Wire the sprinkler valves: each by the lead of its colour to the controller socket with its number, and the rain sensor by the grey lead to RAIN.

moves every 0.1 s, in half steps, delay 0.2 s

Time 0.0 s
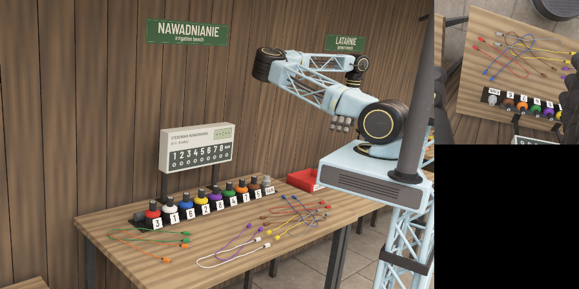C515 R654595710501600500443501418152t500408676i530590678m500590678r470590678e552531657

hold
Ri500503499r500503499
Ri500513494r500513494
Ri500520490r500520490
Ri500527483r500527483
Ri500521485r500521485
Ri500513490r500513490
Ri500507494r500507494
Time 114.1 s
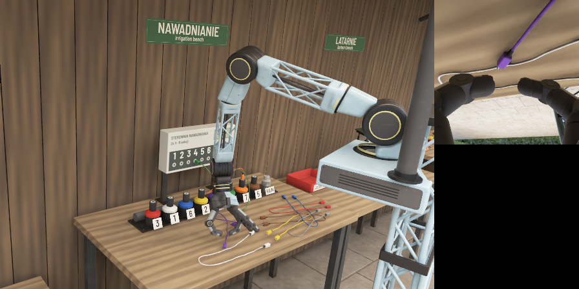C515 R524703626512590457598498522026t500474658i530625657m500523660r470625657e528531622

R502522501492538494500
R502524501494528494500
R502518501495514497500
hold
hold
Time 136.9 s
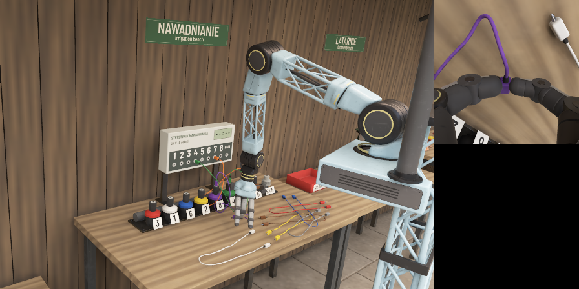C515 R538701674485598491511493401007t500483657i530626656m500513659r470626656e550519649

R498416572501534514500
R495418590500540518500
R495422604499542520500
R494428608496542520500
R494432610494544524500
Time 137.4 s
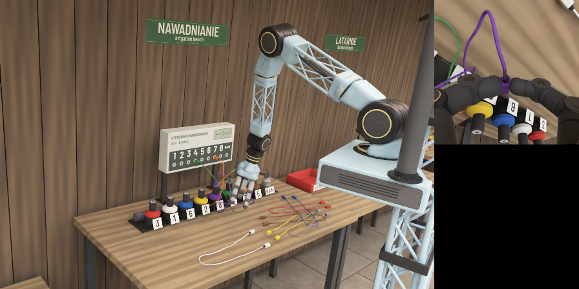C515 R537680689472596497485493401007t500483657i530626656m500513659r470626656e562504652

R493434612493544526500
R492438613493542526500
R489442614493540526500
R484450616491540525500
R477462615490536524500
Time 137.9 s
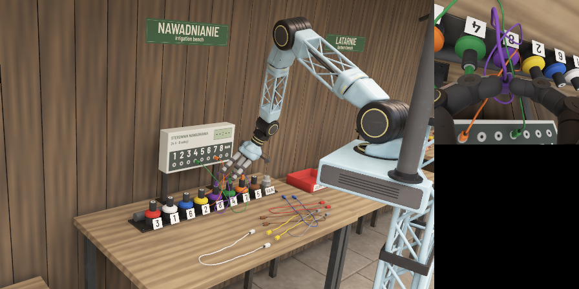C515 R534663718454589505453481414007t500483657i530626656m500513659r470626656e575500660

R470488602491528520500
R465512583493522517500
R462528559495516513500
R469530540498510508500
R481524519502504505500
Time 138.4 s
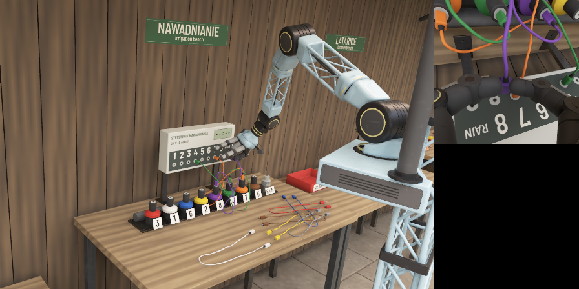C515 R527658743442581512437464431007t500483657i530626656m500513659r470626656e579510669

hold
R498502499502502501500
hold
hold
hold
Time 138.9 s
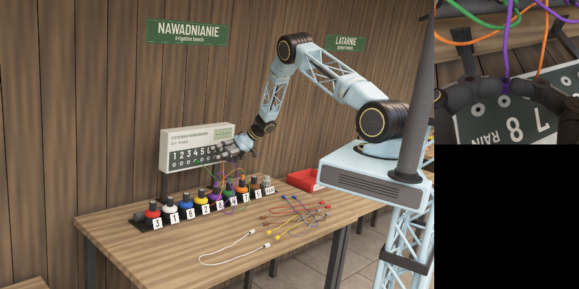C515 R524662747440579514435462434007t500483657i530626656m500513659r470626656e578514671

R492494507500498500500
R485488515499498497500
R485490515
R491496509
R498500504
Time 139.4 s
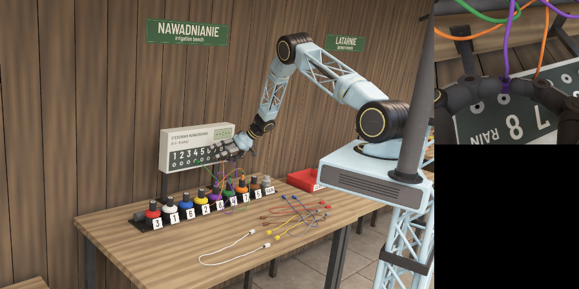C515 R522660749441580513435463433007t500483657i530626656m500513659r470626656e577514670

hold
hold
hold
R500498500
hold
R498498504
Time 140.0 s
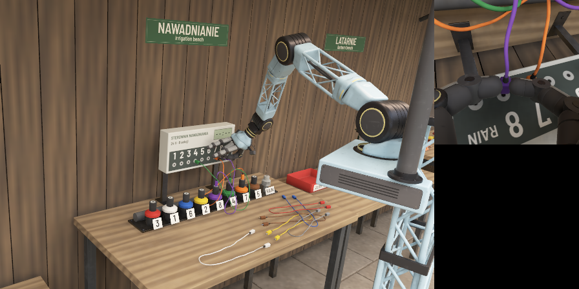C515 R521660750441580513435463433007t500483657i530626656m500513659r470626656e577515670

R497498505
R496500507
R494500508
R494500508
R492500507
R491500509
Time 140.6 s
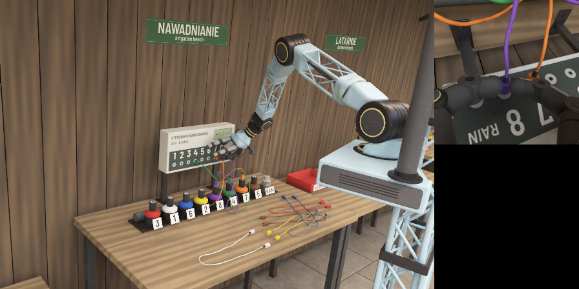C515 R520660751441580513435463433007t500483657i530626656m500513659r470626656e576516670

R490500510
R489498512
R488500514
R489500512
hold
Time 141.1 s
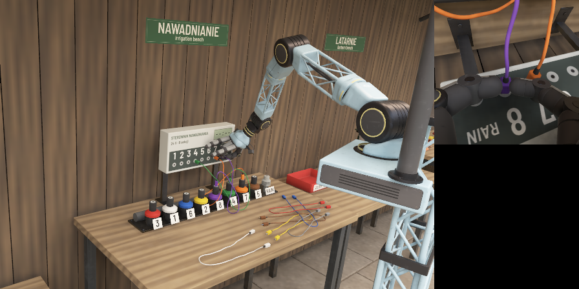C515 R519660752441580513435463433007t500483657i530626656m500513659r470626656e575517670

hold
hold
R494498506t500509496m500484492
R496498503t500501500m500499500
R497500501t500499500
R497500501m500500499
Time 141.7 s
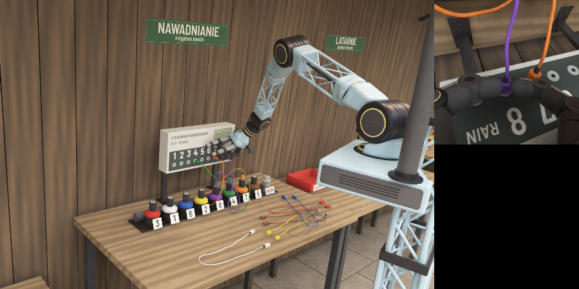C515 R519660753441580513435463433008t500482657i530626656m500514659r470626656e576517670

Rt500499500m500500499
Rt500499500
R500498500t500495499m500504500
R505492498t500491501i500499501m500509501r500499501
R518476496t500492500m500509501e517474498
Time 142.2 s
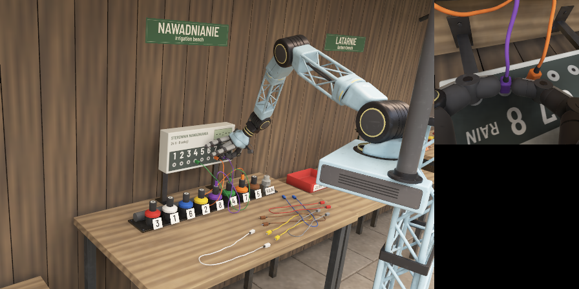C515 R519660753441580513435463433013t500479657i530626656m500516659r470626656e575517670

R533460493t500497501m500505501
R566460492498506499500m500501500
R594476489496514498500t500501500
R618502488495526497500t500501500
R627520486493536496500
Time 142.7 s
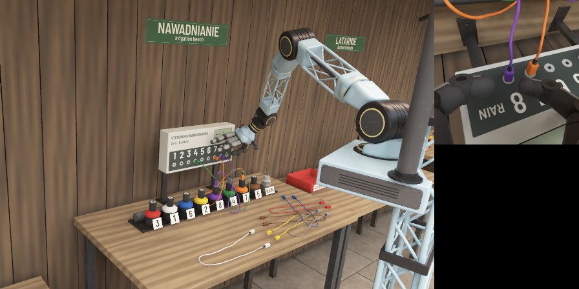C515 R531653751442580515432463437027t500474658i530625657m500524660r470625656e582507669

R630534486491544495500
R628542485489548494500
R627546486488550493500
R626548488488552493500
R626548488488554493500
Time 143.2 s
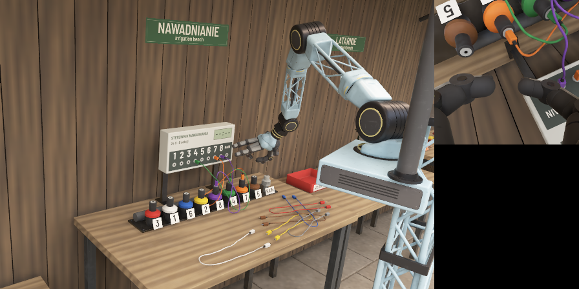C515 R563661749453584529413462469026t500474658i530625657m500524660r470625656e591503672

R626548488489556492500
R626548488490558490500
R625548487489560487500
R625550487489562487500
R625548492491562486500
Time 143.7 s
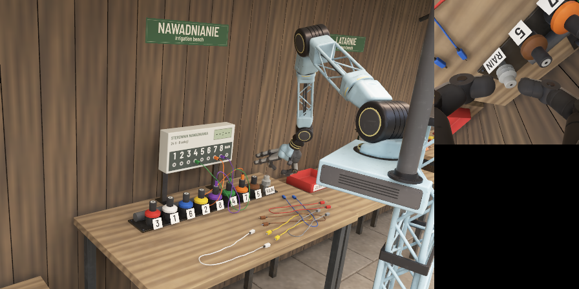C515 R596674746476590537407467519026t500474658i530625657m500524660r470625656e595506676

R625548492493560483500
R623548491494560481500
R623550491495560479500
R620552491498558478500
R616554494500554475500
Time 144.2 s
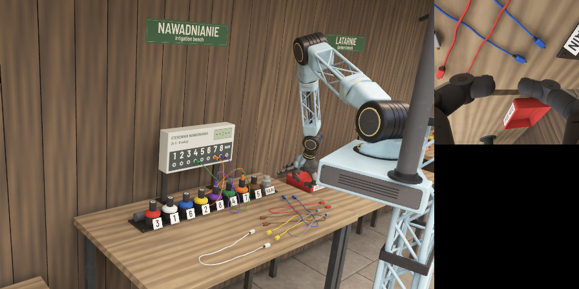C515 R629686744508593536428481566026t500474658i530625657m500524660r470625657e596516680

R608556494502548476500
R593560495503542477500
R576562497504534480500
R544562498504524484500
R515556501501514489500
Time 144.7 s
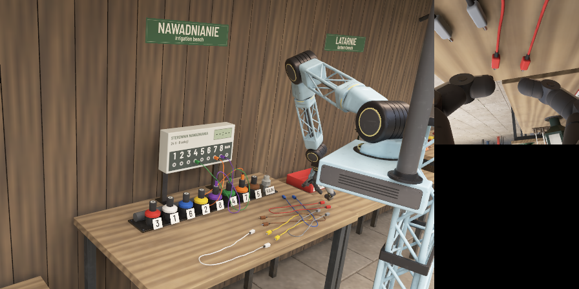C515 R655701742538589527458491590026t500474658i530625657m500524660r470625657e590538685

R499538502501506494500
R499516502
hold
hold
hold
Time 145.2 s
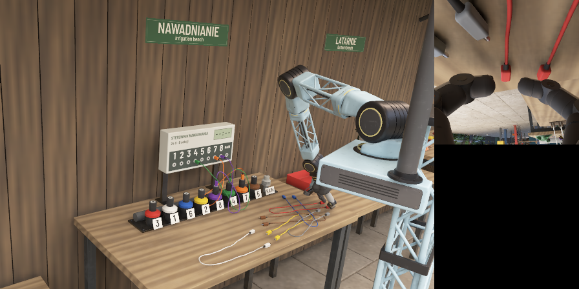C515 R658708742544587525464492593026t500474658i530625657m500524660r470625657e586549685

R501514503
R500526504
R501526503
R501516503
hold
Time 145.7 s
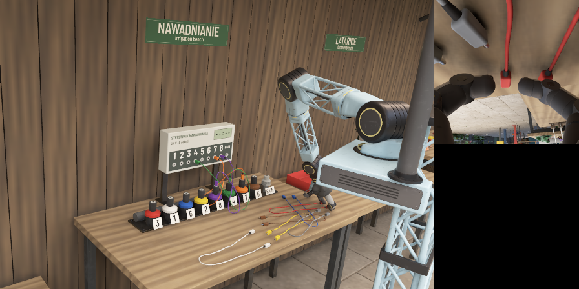C515 R658712743544587525463492593026t500474658i530625657m500524660r470625657e586553685

hold
R499500502
hold
hold
hold
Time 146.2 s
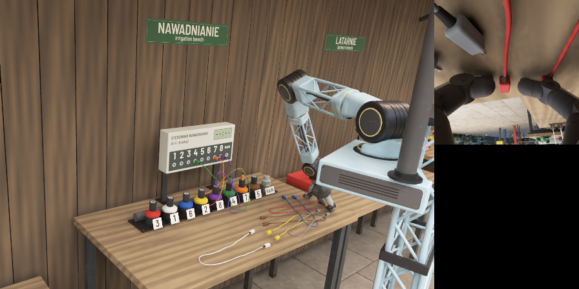C515 R658713743544586525463492593026t500474658i530625657m500524660r470625657e586554685

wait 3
Rt500502500m500498500
R499500497t500505500m500495500
hold
Rt500504500m500495500
Rt500503500m500495500
Rt500503500m500495500
R500500500t500503500m500495500
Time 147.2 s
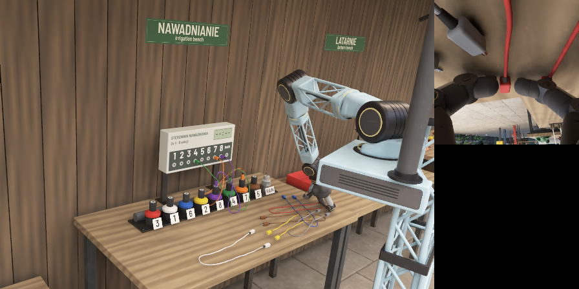C515 R658713743544586525463492593016t500479658i530625657m500518660r470625657e586554685

Rt500501500m500499500
Rt500504497i500498501m500493496r500498502
Rt500510493i500495504m500483489r500493506
Rt500516489i500493506m500474482r500493506
Ri500492506r500492506
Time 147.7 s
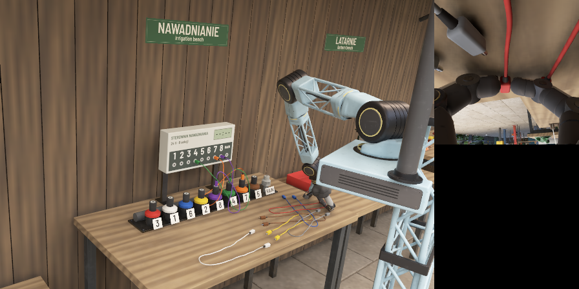C515 R658713743544586525463492593010t500481658i530624657m500515660r470625657e586554685

Rt500517490i500492506m500474483r500492506
Ri500492506r500492506
Ri500492506r500492505
Rr500492505
Ri500492506r500492505
